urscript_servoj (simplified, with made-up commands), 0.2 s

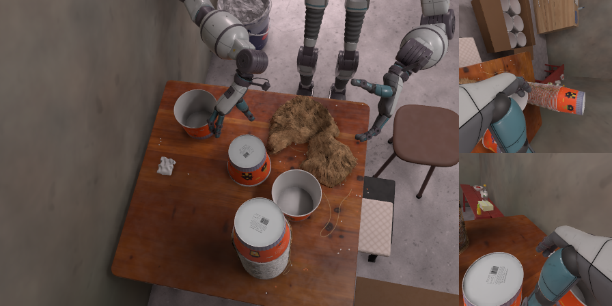R joints 49 50 -47 112 14 -89 104, 703 -311 208, 27 12 -96, 60 -80 7, 119, tips 21 -13 152, 30 129 154, 6 128 155. L joints 28 22 -10 123 39 -57 124, 704 94 416, 49 -86 12, -66 -28 70, 119, tips 21 31 141, 30 -147 142, 6 -148 143. Torso joints 527. Camera 1406 -39 1619, -38 -17 -91, -20 98 -10
right: servoj([0.8499, 0.8687, -0.8194, 1.9626, 0.2457, -1.5457, 1.8068])
right: rq_move(0)
right: set_thumb([0.021, -0.013, 0.152])
right: set_index([0.030, 0.129, 0.154])
right: set_middle([0.006, 0.128, 0.155])
left: servoj([0.4934, 0.3847, -0.1759, 2.1407, 0.6859, -0.9998, 2.1627])
left: rq_move(0)
left: set_thumb([0.021, 0.031, 0.141])
left: set_index([0.030, -0.147, 0.142])
left: set_middle([0.006, -0.148, 0.143])
set_torso([0.527])

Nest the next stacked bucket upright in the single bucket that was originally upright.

right: servoj([0.8860, 0.8149, -0.8271, 1.8778, 0.2911, -1.4081, 1.7320])
right: set_thumb([0.021, -0.014, 0.152])
right: set_index([0.030, 0.130, 0.154])
right: set_middle([0.006, 0.130, 0.155])
left: servoj([0.4929, 0.3851, -0.1758, 2.1409, 0.6869, -0.9989, 2.1620])
left: set_thumb([0.021, 0.032, 0.141])
